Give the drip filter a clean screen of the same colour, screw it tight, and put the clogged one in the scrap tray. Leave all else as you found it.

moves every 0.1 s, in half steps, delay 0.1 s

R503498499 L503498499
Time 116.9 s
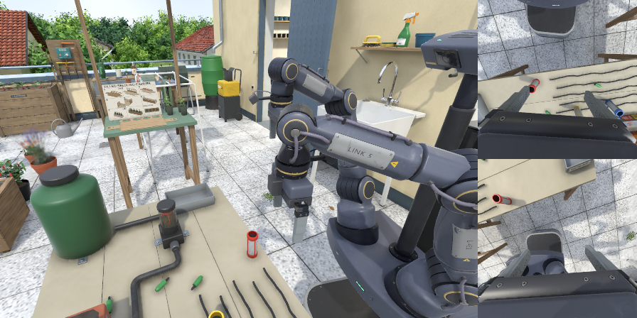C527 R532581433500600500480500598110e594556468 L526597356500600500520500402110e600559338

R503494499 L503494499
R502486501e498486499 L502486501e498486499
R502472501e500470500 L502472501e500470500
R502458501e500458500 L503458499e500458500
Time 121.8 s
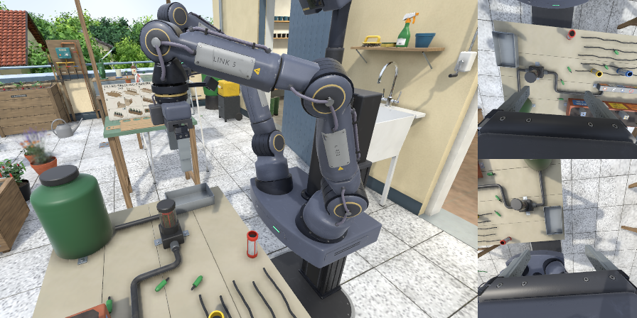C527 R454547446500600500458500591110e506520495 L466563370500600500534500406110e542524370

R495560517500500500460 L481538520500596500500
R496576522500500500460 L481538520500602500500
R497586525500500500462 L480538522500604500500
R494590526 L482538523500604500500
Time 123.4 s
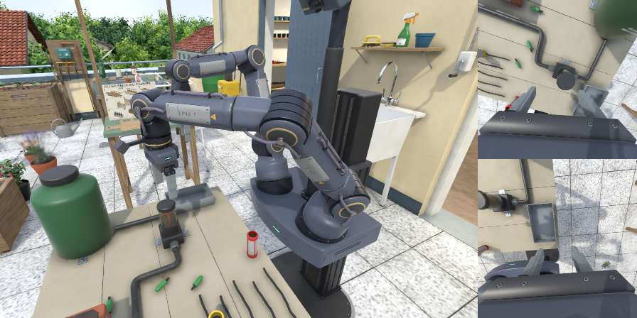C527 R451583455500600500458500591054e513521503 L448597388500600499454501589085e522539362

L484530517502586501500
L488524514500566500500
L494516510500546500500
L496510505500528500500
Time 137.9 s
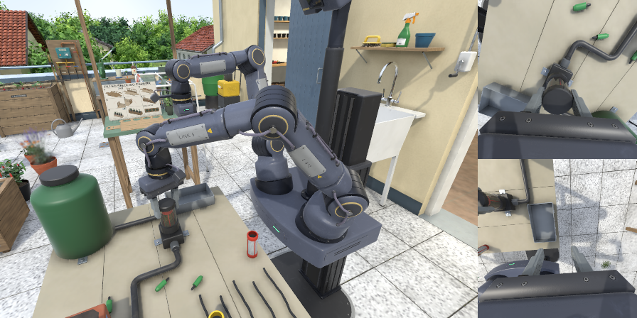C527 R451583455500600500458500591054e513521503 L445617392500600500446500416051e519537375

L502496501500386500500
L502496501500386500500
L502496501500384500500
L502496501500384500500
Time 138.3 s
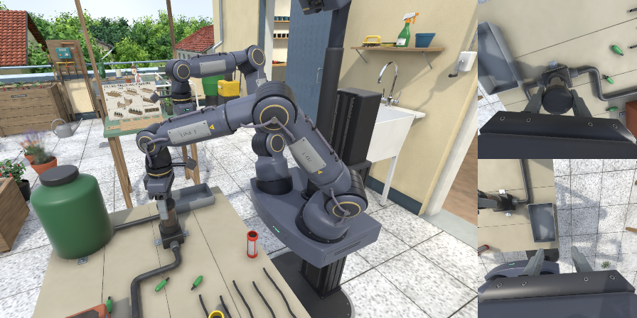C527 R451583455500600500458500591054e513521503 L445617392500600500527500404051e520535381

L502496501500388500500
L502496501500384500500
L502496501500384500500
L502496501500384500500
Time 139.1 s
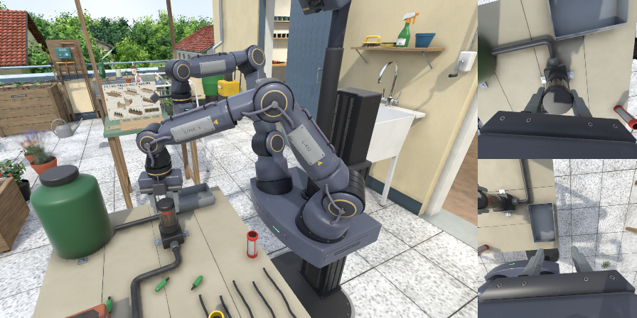C527 R451583455500600500458500591054e513521503 L445617392500600500594500535051e520535394

L503494499500384500500
L503494499500384500500
L503494499500388500500
L504494500500398500500
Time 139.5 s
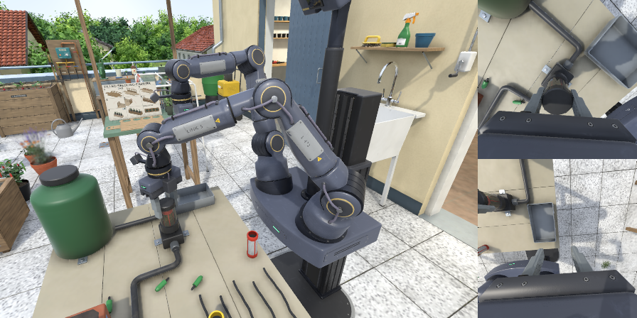C527 R451583455500600500458500591054e513521503 L445617392500600500537500593051e520536401

L504494500500412500500e497510535
L504494501500446500500
R504498500
hold
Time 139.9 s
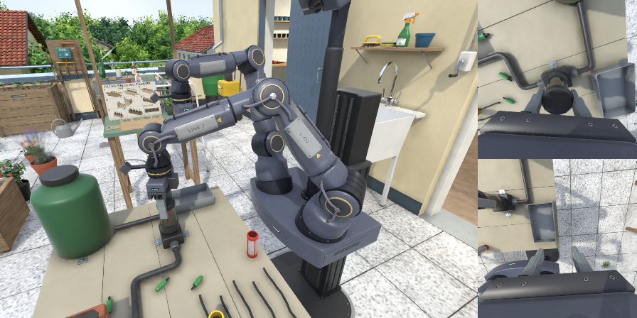C527 R451583455500600500458500591054e513521503 L445617392500600500496500600051e520537406

hold
L503498499500500500500
hold
hold
hold
L503498499500500500500
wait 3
L503498499500500500512
hold
hold
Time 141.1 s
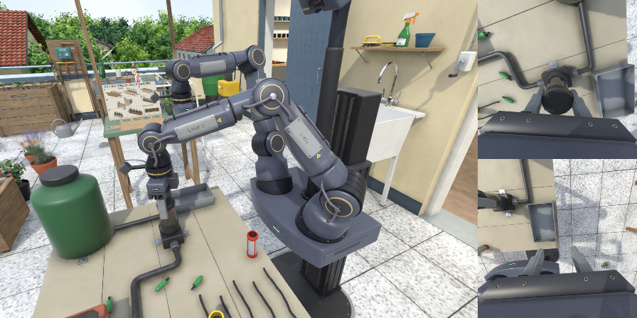C527 R451583455500600500458500591054e513521503 L445617392500600500496500600051e520537406

hold
L503500499500502500500
L503498499500528500500
L504496501500564500500
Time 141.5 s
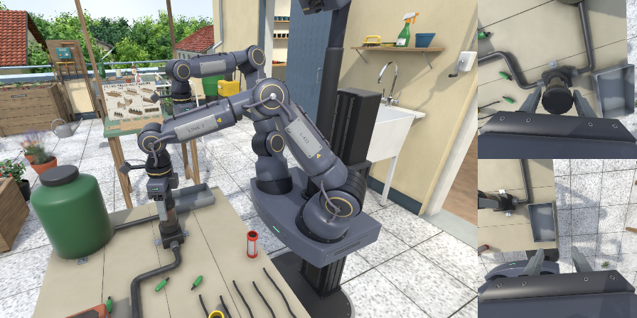C527 R451583455500600500458500591054e513521503 L445617392500600500498500600063e520537405

L504494501500592500500
L503496499500608500500
L503498499500614500500
L503500499500614500500
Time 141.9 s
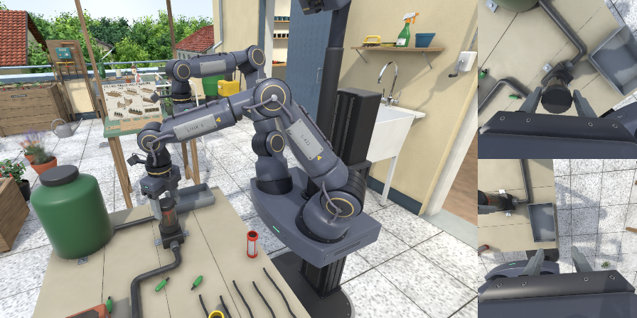C527 R451583455500600500458500591054e513521503 L445616392500600500561500579063e520535399

L503500499500616500500
L503498499500614500500
L503498499502614501500
L503500499502616501500
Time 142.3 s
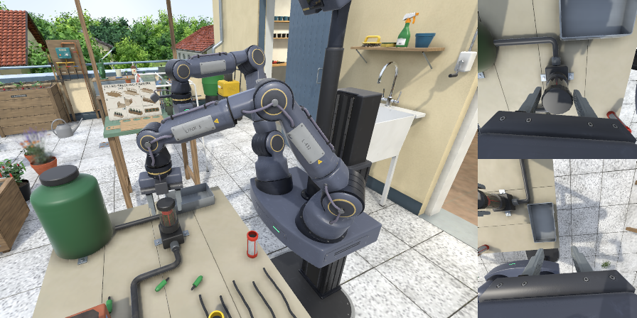C527 R451583455500600500458500591054e513521503 L445616392500600500600500508063e520534391

L503500499500616500500
L502498501500616500500
L502498501500614500500
L503498499500614500500
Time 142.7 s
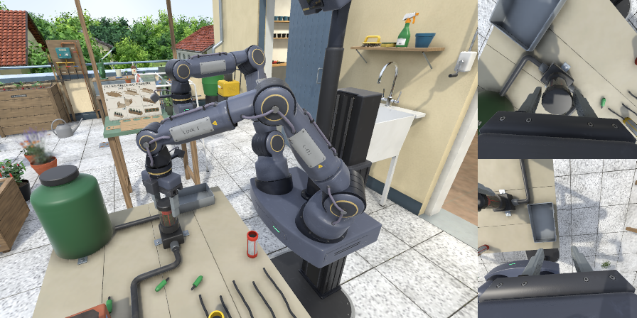C527 R451583455500600500458500591054e513521503 L445617392500600500572500431063e520535385

L503500499500614500500
L503500499500614500500
L503498499500616500500
L503498499500616500500
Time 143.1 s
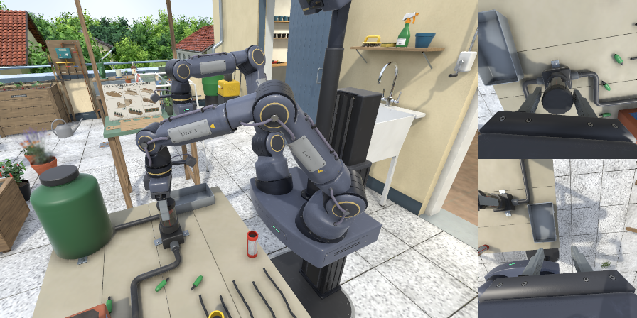C527 R451583455500600500458500591054e513521503 L445617392500600500498500400063e520536378

L503498499500614500500
L502500501500614500500
L502500501500616500500
L503500499500616500500
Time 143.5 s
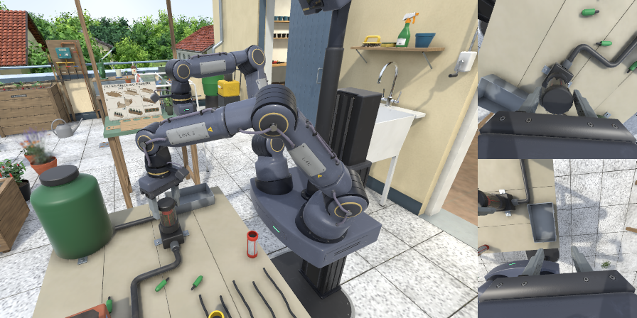C527 R451583455500600500458500591054e513521503 L445617392500600500425500434063e519538372

L503498499500616500500
L503498499500616500500
L502500501500616500500
L502500501500614500500
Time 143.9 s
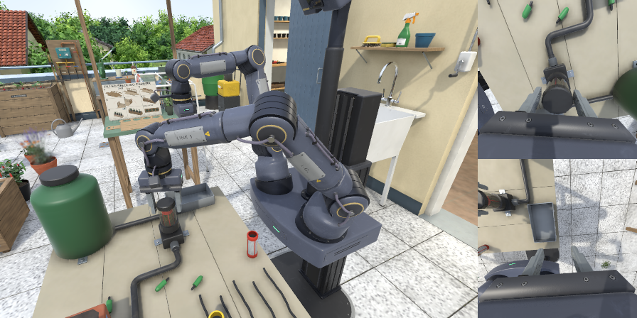C527 R451583455500600500458500591054e513521503 L445617391500600500401500512063e518541367

L503500499500614500500
L503498499500612500500
L503498499500614500500
L503498499500614500500
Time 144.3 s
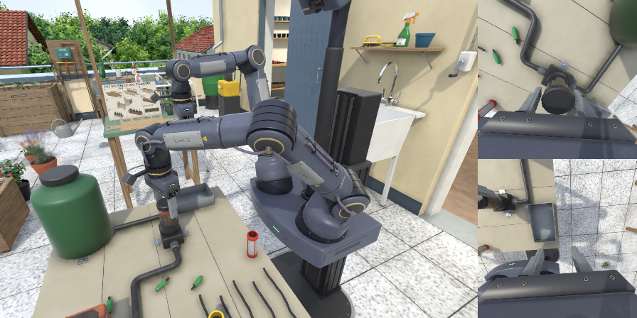C527 R451583455500600500458500591054e513521503 L445617392500600500442500581063e517544362

L502500501502602501500
L502500501502584501500
L503500499500554500500
hold
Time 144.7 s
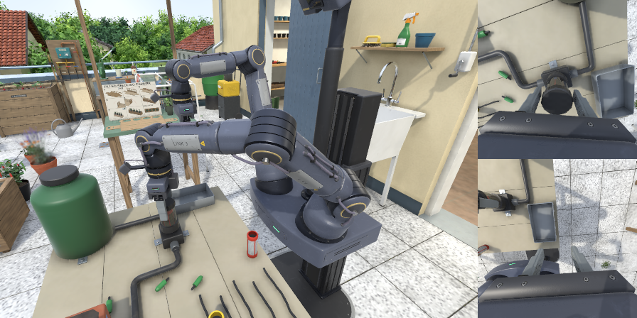C527 R451583455500600500458500591054e513521503 L445617392500600500506500600063e516546359

L504498501500504500500
L502498501500500500476
hold
hold
